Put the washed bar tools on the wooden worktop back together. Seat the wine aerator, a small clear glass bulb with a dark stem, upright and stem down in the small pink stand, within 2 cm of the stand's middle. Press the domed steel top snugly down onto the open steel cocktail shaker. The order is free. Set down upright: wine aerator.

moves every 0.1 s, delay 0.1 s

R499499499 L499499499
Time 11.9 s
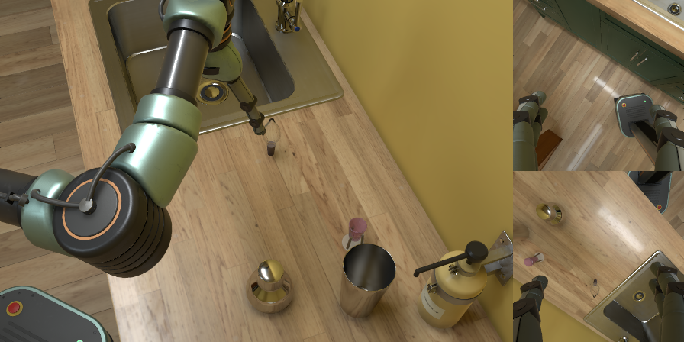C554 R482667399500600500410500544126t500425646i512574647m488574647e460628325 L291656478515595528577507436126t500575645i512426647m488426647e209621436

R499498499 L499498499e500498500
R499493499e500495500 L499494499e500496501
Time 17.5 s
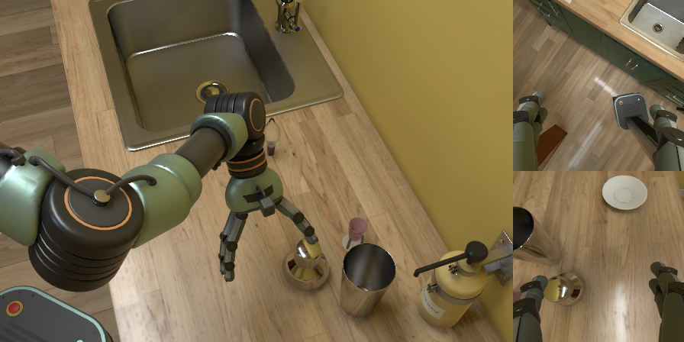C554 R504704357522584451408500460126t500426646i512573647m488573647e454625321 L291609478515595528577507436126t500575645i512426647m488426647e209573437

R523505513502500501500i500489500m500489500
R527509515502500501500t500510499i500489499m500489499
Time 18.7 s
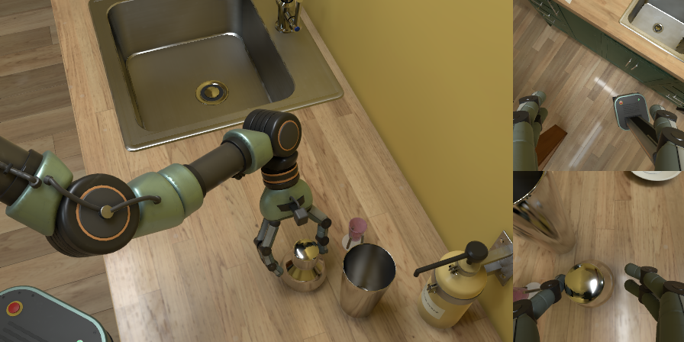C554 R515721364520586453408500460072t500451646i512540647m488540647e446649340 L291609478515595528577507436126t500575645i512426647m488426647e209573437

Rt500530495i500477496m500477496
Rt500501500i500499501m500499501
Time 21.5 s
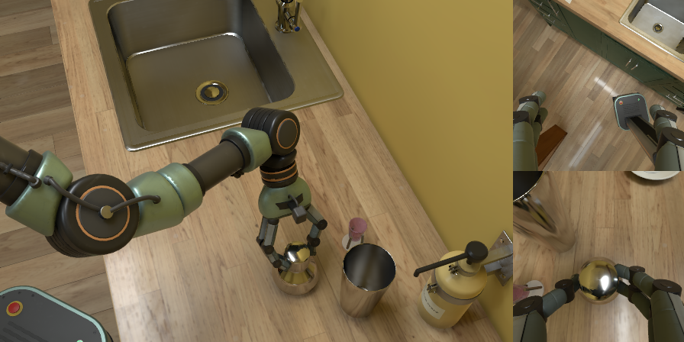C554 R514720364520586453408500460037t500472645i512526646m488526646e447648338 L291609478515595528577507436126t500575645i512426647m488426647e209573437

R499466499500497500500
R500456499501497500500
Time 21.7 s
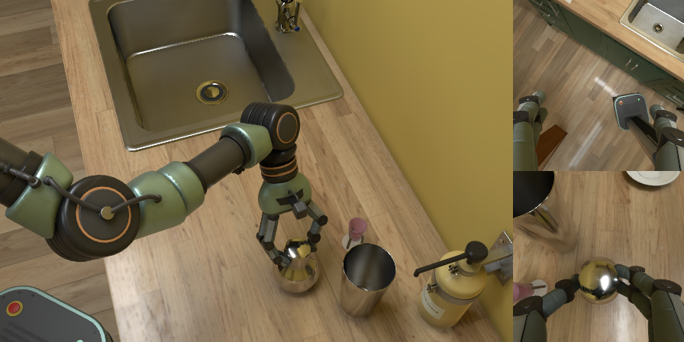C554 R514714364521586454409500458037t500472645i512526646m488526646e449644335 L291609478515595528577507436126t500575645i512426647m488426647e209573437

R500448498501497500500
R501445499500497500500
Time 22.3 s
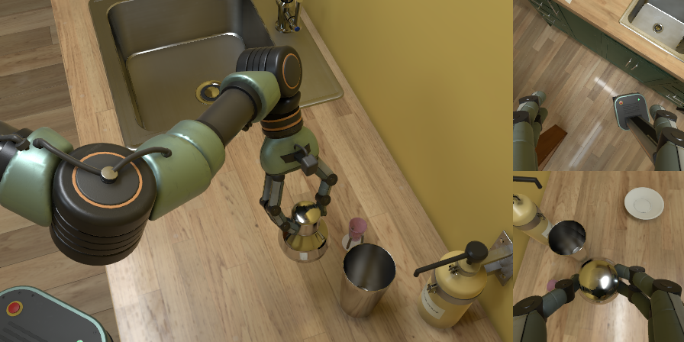C554 R518684364524586456412500453037t500472645i512526646m488526646e460616327 L291609478515595528577507436126t500575645i512426647m488426647e209573437

R530488501500496500500
R527499501500497500500
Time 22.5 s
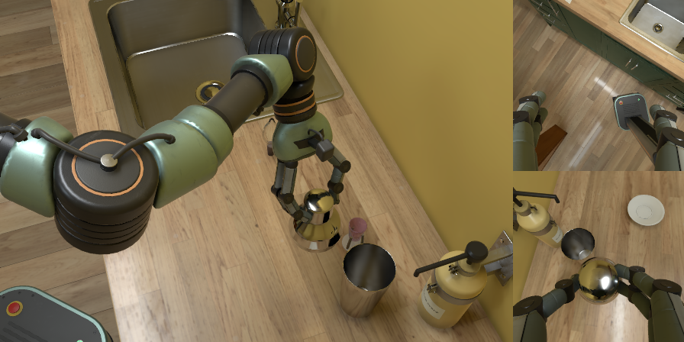C554 R524679365525587456413500450037t500472645i512526646m488526646e460621330 L291609478515595528577507436126t500575645i512426647m488426647e209573437

R522502500500498499500
R514501499500498499500
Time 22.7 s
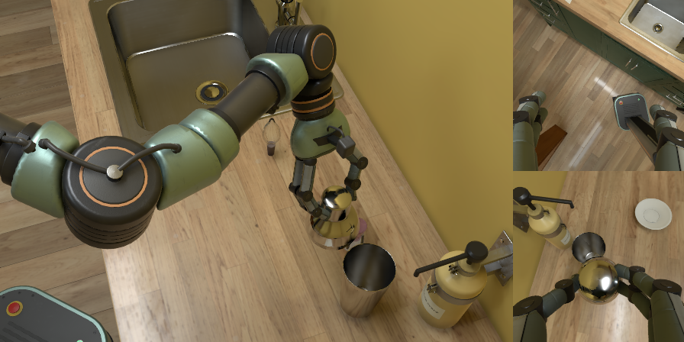C554 R529680365525587457414499449037t500472645i512526646m488526646e459626334 L291608478515595528577507436126t500575645i512426647m488426647e209573437

R506499499
hold
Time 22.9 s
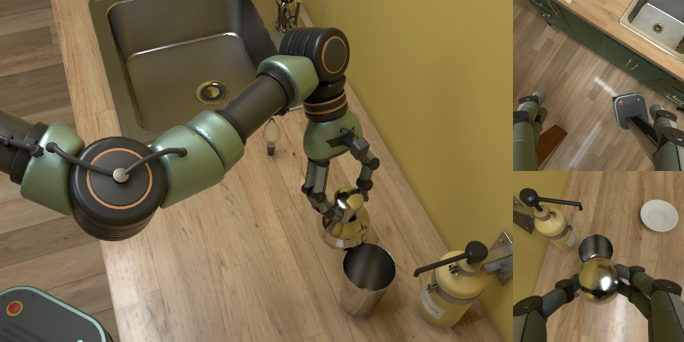C554 R532680365526587457415500448037t500472645i512526646m488526646e459627335 L291608478515595528577507436126t500575645i512426647m488426647e209573437

hold
R498499499
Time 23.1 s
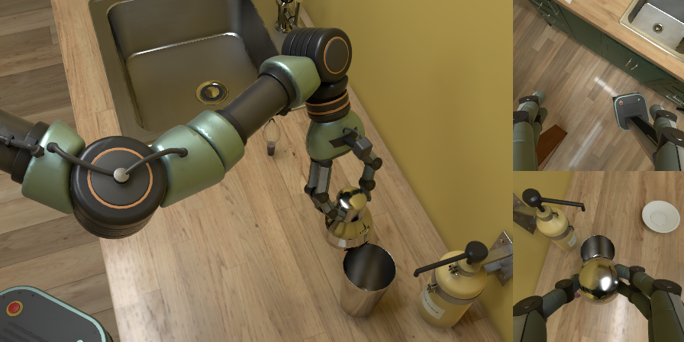C554 R532680365526587457415500448037t500472645i512526646m488526646e459627335 L291608478515595528577507436126t500575645i512426647m488426647e209573437

R500499497
R503499492
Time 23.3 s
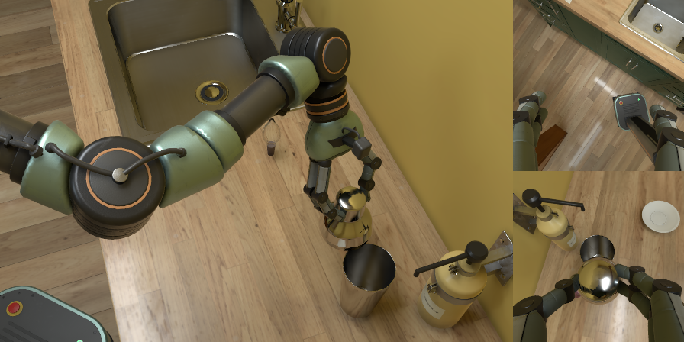C554 R532680365526587457415500448037t500472645i512526646m488526646e459627335 L291608478515595528577507436126t500575645i512426647m488426647e209573437

R507499487
R509499483500500501500
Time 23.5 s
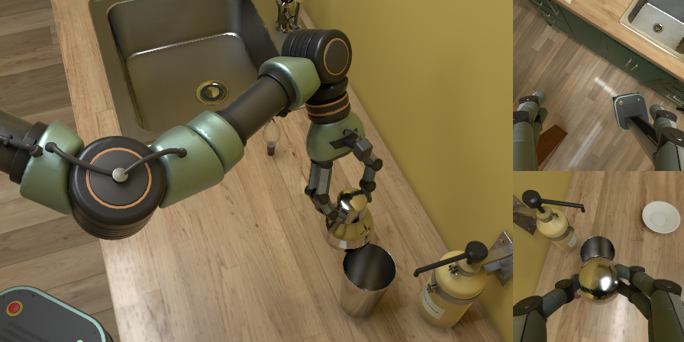C554 R533680363526586457415500448037t500472645i512526646m488526646e459626334 L291609478515595528577507436126t500575645i512426647m488426647e209573437

R511498481
R511499481500500501500
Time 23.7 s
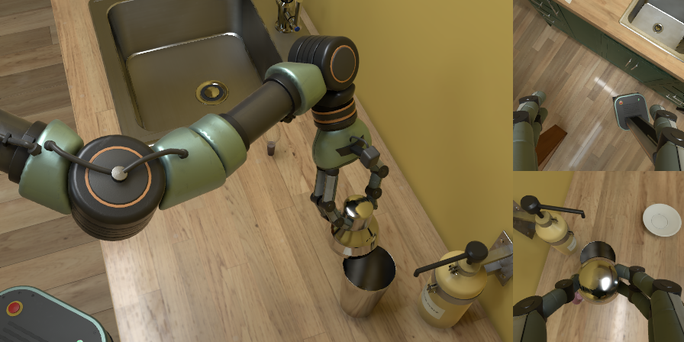C554 R536680360525587457415499448037t500472645i512526646m488526646e460624334 L291608478515595528577507436126t500575645i512426647m488426647e209573437

R510500481
R509501484
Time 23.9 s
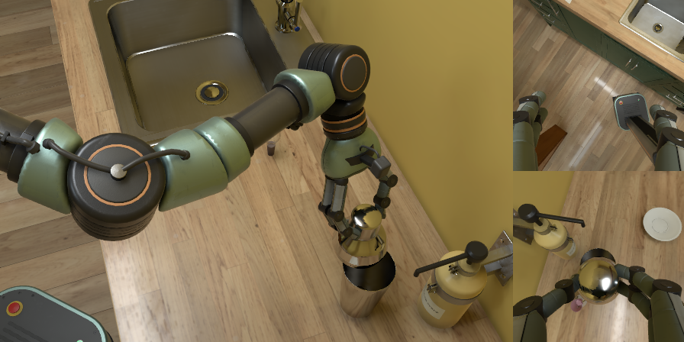C554 R538681356525587457415498448037t500472645i512526646m488526646e460623333 L291608478515595528577507436126t500575645i512426647m488426647e209573437

R507503487500500500500
R504506492
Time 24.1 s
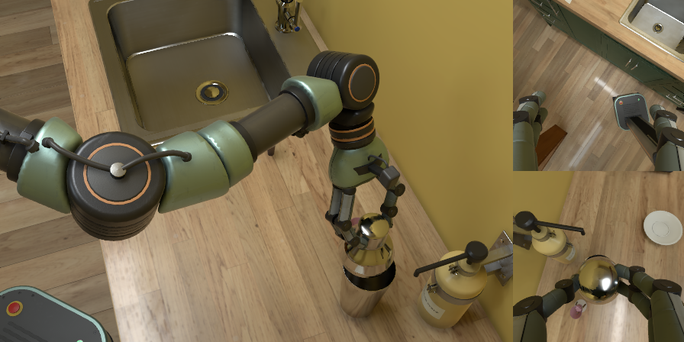C554 R540681353525587457415499448037t500472645i512526646m488526646e460623333 L291608478515595528577507436126t500575645i512426647m488426647e209573437

R501507495
R499506498
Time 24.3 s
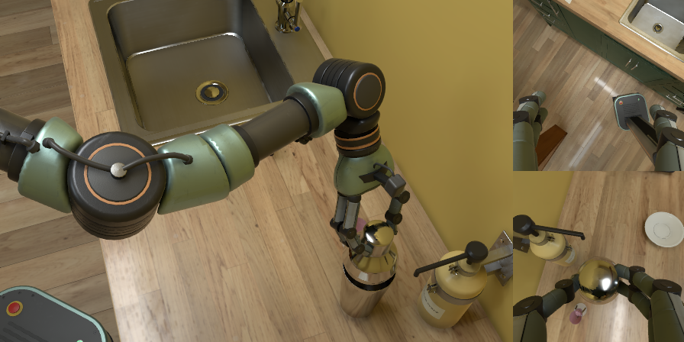C554 R541683351524587457415498448037t500472645i512526646m488526646e460624334 L291608478515595528577507436126t500575645i512426647m488426647e209573437

R499503500
hold
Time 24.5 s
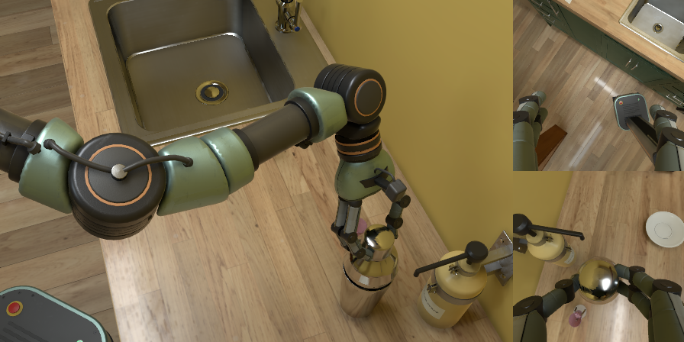C554 R541684351525587457415498448037t500472645i512526646m488526646e460625334 L291608478515595528577507436126t500575645i512426647m488426647e209573437

R498499499
hold
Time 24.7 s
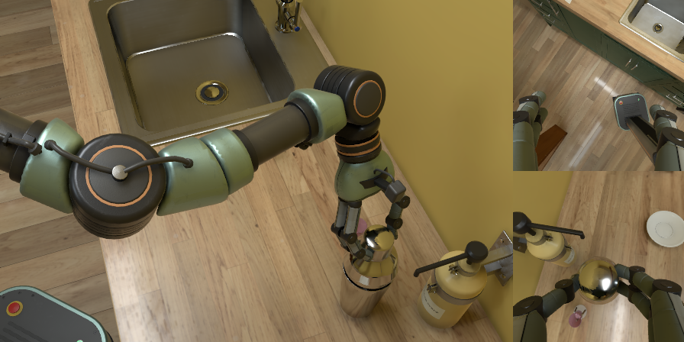C554 R541685351525587457415498448037t500472645i512526646m488526646e460625334 L291608478515595528577507436126t500575645i512426647m488426647e209573437

hold
R499499500
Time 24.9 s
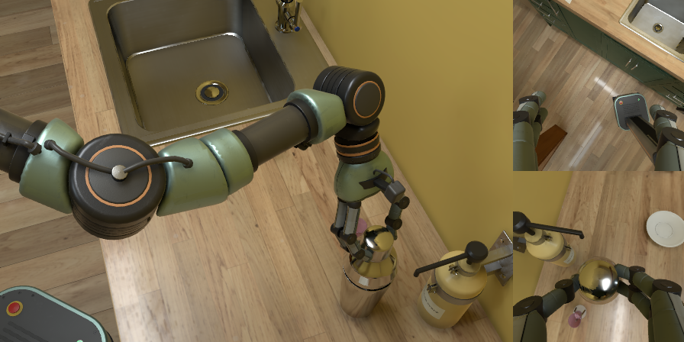C554 R541685351525587457415498448037t500472645i512526646m488526646e460625334 L291608478515595528577507436126t500575645i512426647m488426647e209573437

R499502500
R499505500
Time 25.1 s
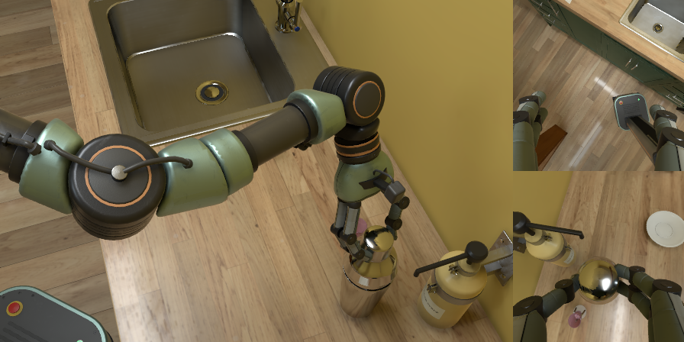C554 R541685351525587457415498448037t500472645i512526646m488526646e460626335 L291608478515595528577507436126t500575645i512426647m488426647e209573437

R499506499
R498506499
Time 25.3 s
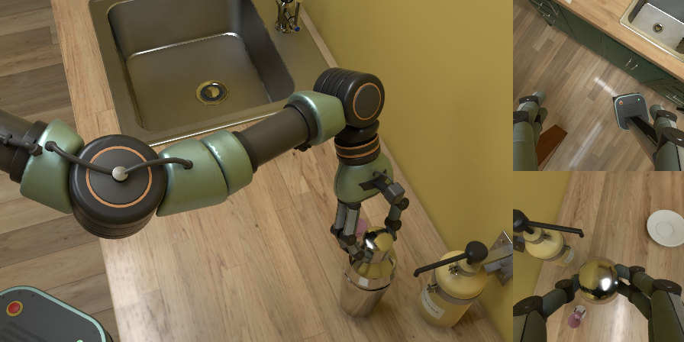C554 R542686351525587457415498448037t500472645i512526646m488526646e459626335 L291608478515595528577507436126t500575645i512426647m488426647e209573437

R498506499
R498506499
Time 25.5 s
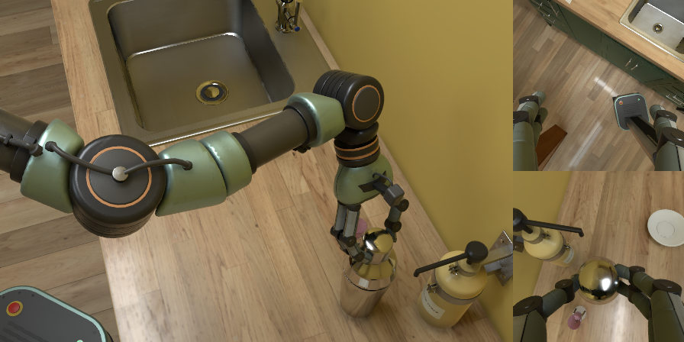C554 R541687351525587457415499448037t500472645i512526646m488526646e459627336 L291609478515595528577507436126t500575645i512426647m488426647e209573437

R499507499
R499507499
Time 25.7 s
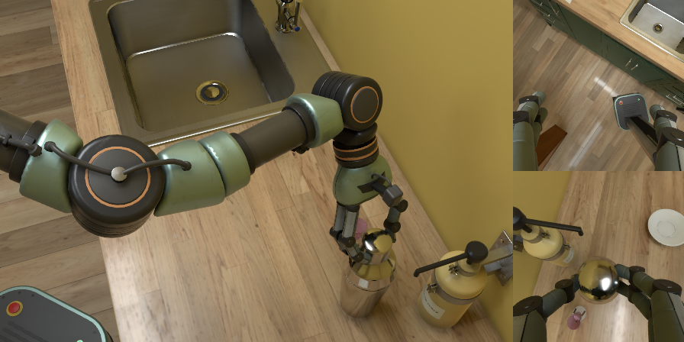C554 R541687351525587457415499448037t500472645i512526646m488526646e459627336 L291609478515595528577507436126t500575645i512426647m488426647e209573437

R499507499
R499507499
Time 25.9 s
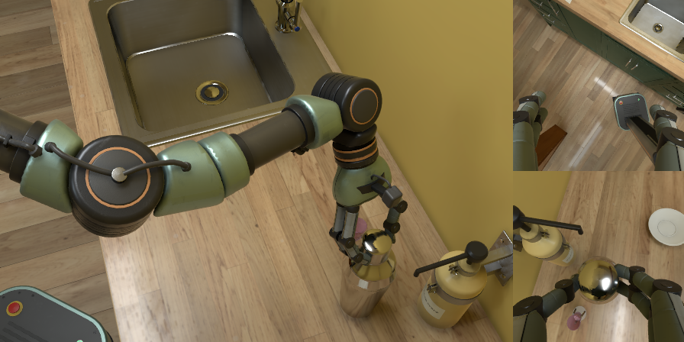C554 R541688351525587457415499448037t500472645i512526646m488526646e459628336 L291609478515595528577507436126t500575645i512426647m488426647e209573437

R499508499
R498508499
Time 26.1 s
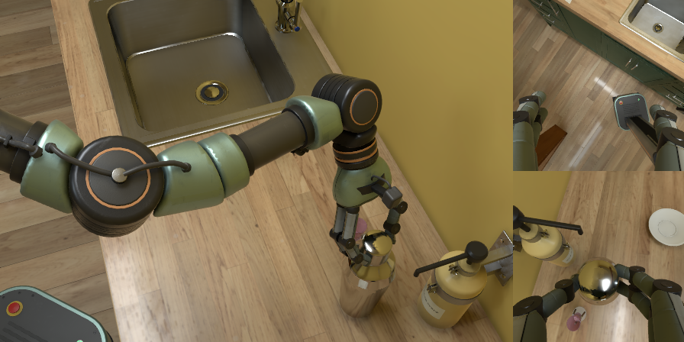C554 R541688351525587457415499448037t500472645i512526646m488526646e459628337 L290609478515595528577507436126t500575645i512426647m488426647e209573437

R498509499
R499510499
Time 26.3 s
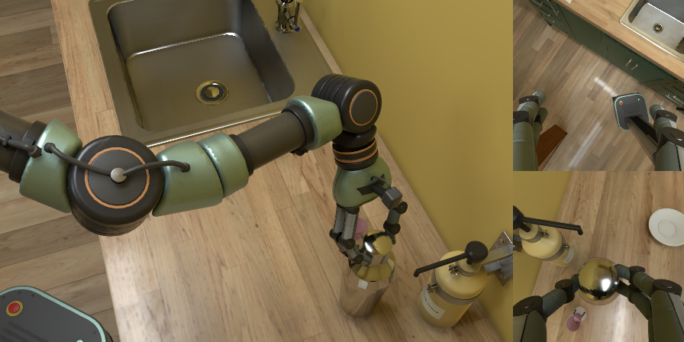C554 R541688351526587457415499448037t500472645i512526646m488526646e459628336 L290609478515595528577507436126t500575645i512426647m488426647e209573437

hold
R499511499
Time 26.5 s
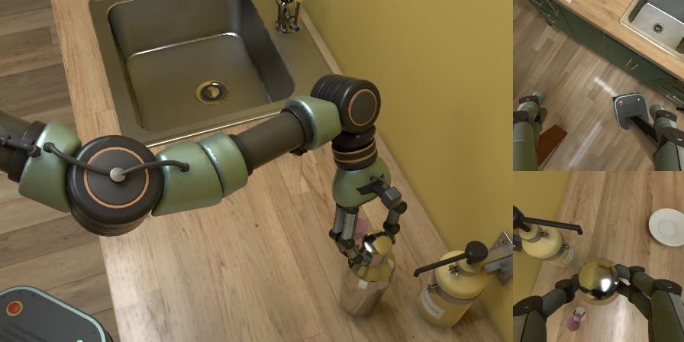C554 R541688351526586457415499448037t500472645i512526646m488526646e459628337 L290609478515595528577507436126t500575645i512426647m488426647e209573437

hold
hold
hold
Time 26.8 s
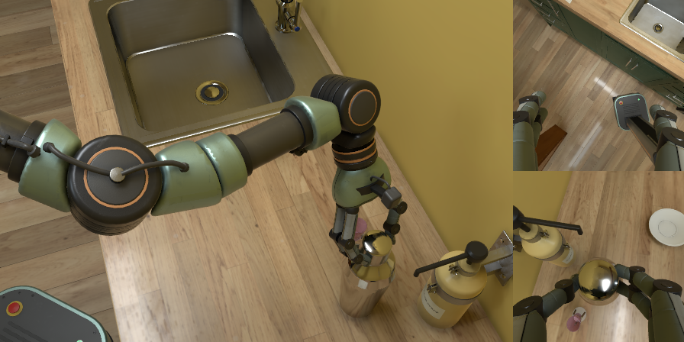C554 R541688351526586457415499448037t500472645i512526646m488526646e459629337 L290609478515595528577507436126t500575645i512426647m488426647e209573437

R499506499
R499502499
R499498499
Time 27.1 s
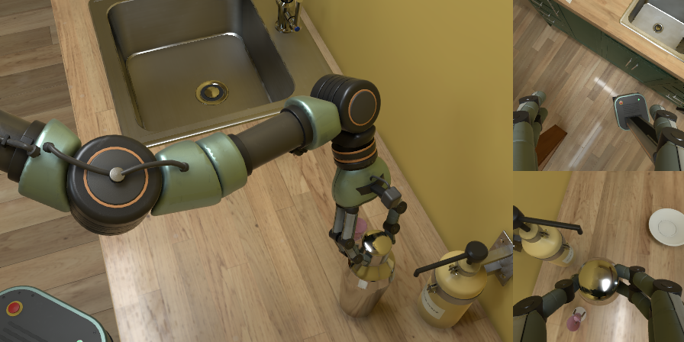C554 R541688351525587457415499448037t500472645i512526646m488526646e459628336 L290609478515595528577507436126t500575645i512426647m488426647e209573437

R499494499
R499494499
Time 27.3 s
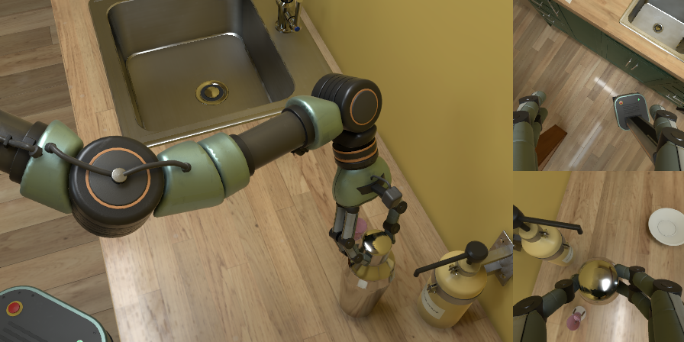C554 R541688351525587457415498448037t500472645i512526646m488526646e459627335 L291609478515595528577507436126t500575645i512426647m488426647e209573436

hold
hold
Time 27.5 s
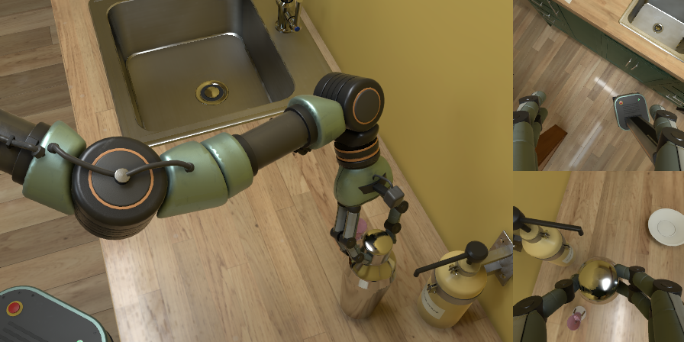C554 R542688351524587457415498448037t500472645i512526646m488526646e459627335 L292608478515595528577507436126t500575645i512426647m488426647e209573436

hold
hold
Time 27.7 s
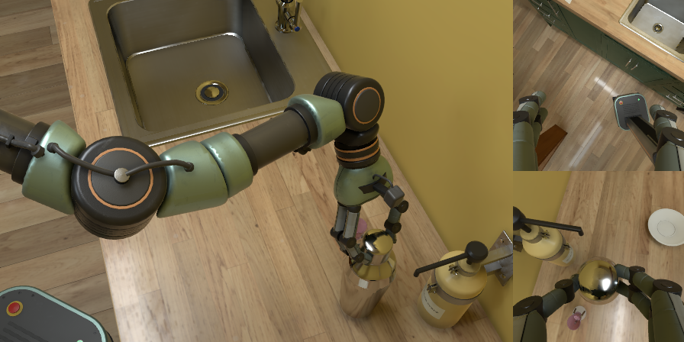C554 R541687351525587457415498448037t500472645i512526646m488526646e459627335 L291608478515595528577507436126t500575645i512426647m488426647e209573436

hold
hold
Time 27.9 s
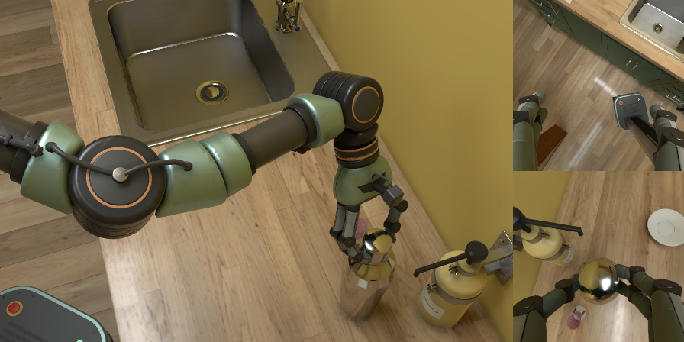C554 R541687351525587457415498448037t500472645i512526646m488526646e459627335 L291608478515595528577507436126t500575645i512426647m488426647e209573436

hold
hold
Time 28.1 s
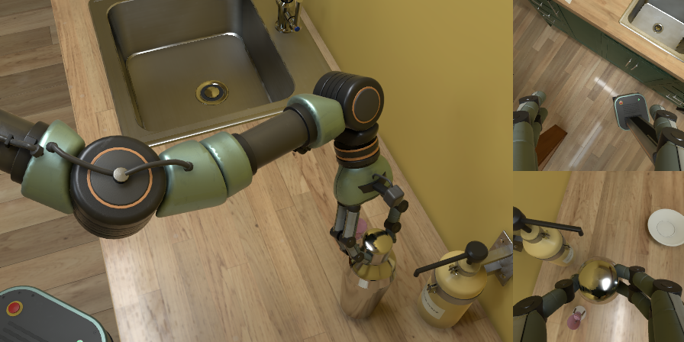C554 R542687351525587457415498448037t500472645i512526646m488526646e459627335 L291608478515595528577507436126t500575645i512426647m488426647e209573436

R498500499t500523492i500483495m500483495
R498501499t500508498i500494499m500494499
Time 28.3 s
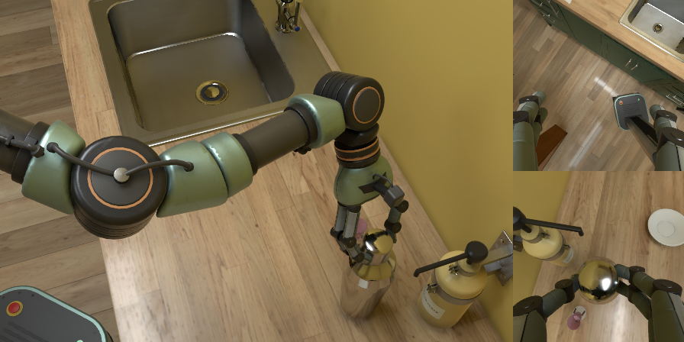C554 R542687351525587457415498448037t500472645i512526646m488526646e459627335 L291608478515595528577507436126t500575645i512426647m488426647e209573436

Rt500499500i500501500m500501500
Rt500498500i500502500m500502500
